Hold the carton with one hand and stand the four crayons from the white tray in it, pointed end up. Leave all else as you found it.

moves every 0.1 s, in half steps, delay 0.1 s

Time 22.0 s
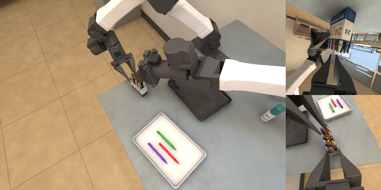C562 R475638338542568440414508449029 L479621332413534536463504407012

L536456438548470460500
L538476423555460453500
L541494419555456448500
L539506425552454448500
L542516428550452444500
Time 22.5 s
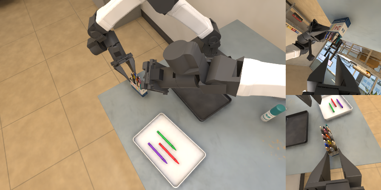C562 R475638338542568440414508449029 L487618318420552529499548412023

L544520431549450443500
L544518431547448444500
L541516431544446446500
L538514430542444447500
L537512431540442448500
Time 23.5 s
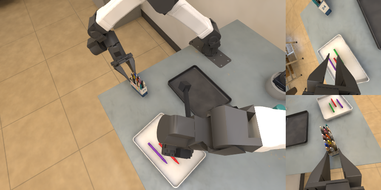C562 R475638338542568440414508449029 L505630286466591522594534504023

L525554446520444447500
L519554452515452453500
L509544470509470470500
L501536487
L497526495502496496500
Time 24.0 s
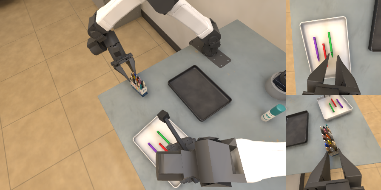C562 R475638338542568440414508449029 L510641276491596526591498541023

L499522498
L500514500
hold
hold
hold
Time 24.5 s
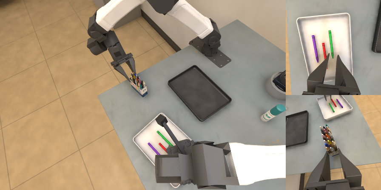C562 R475638338542568440414508449029 L509643275491596526591497542023

L499514503
L499522506
L499532506502500499500
L500536507
L500534507
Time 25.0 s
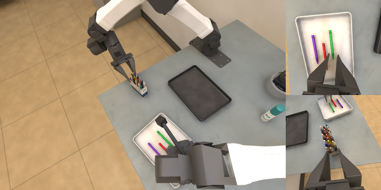C562 R475638338542568440414508449029 L509646276491596526591498542023

L500528507501500497483
L502524506
hold
L508522505
L508518505
L508500505500500496497
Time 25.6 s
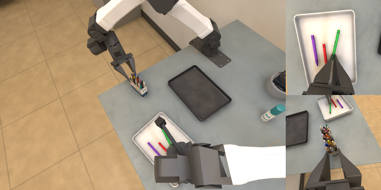C562 R475638338542568440414508449029 L508648276489596526591499542006

L507478507500502500500
L500448514497512514500
L487420525492526531505
L479404537486544549500
L474406548481558560500
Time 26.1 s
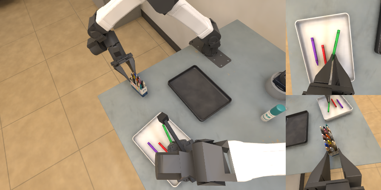C562 R475638338542568440414508449029 L508643278486596525594505535006

L472420556476564563500
L470430560472562561500
L468438561469560558500
L467440564465558560500
L466442565464556562500
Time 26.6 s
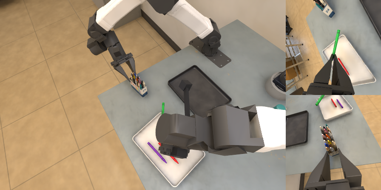C562 R475638338542568440414508449029 L499625293449583523580555476006

L466440565460554564500
L462438567458552565500
L465436570456550564500
L462436574453546564500
L461436575451544565500
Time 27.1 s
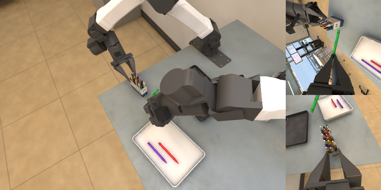C562 R475638338542568440414508449029 L490615309424559527526565429006

L454440577451540567500
L451452579448536567500
L448470579444530565500
L448486574446526561500
L450512563457520547500
